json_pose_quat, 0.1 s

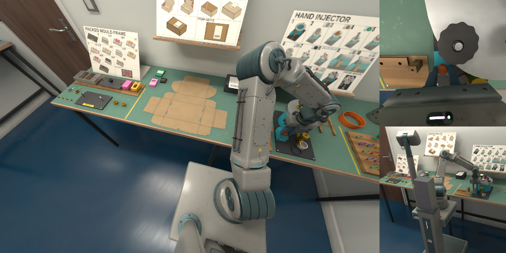R 436 -237 51, 0 0 -100, 9 -100 0, 25. Base. Camera -10 168 634, 51 14 -85, 26 -97 0
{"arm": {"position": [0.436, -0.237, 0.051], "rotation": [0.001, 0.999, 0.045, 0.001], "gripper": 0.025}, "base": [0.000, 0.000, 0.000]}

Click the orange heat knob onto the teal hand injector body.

{"arm": {"position": [0.436, -0.237, 0.044], "rotation": [0.001, 0.999, 0.046, 0.001], "gripper": 0.015}}
